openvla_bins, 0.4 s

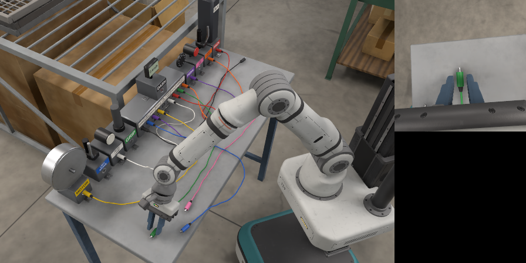R -135 306 1185, -22 87 44, -86 -39 34, 22. Base. Camera 1956, 0 -67 -75

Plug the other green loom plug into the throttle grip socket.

127 135 135 128 129 128 52 128 128 128
